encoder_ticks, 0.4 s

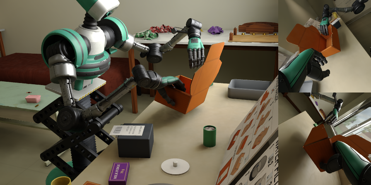R joints 37 29 -5 112 76 -79 -57, 549 -137 848, 38 27 -89, 14 93 34, 23, tips 15 28 125, 21 66 125, 4 66 126, -12 67 121, -27 68 109. L joints 58 44 -17 102 90 -92 -36, 535 193 902, 4 -13 -99, -29 95 -14, 22, tips 15 -28 124, 21 -66 125, 4 -66 125, -13 -66 121, -28 -68 109. Torso joints 138. Base. Camera 911 -1264 1311, -39 85 -34, 92 40 -6
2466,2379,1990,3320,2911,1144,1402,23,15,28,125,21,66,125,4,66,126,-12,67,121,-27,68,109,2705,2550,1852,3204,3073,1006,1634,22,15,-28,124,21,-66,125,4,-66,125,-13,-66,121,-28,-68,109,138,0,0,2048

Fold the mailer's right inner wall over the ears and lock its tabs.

2404,2320,1982,3271,2949,1250,1144,8,15,33,124,21,65,125,4,65,125,-12,66,121,-28,67,109,2705,2550,1852,3204,3073,1006,1634,23,16,-28,125,21,-66,125,4,-66,125,-13,-66,121,-28,-68,109,138,0,0,2048
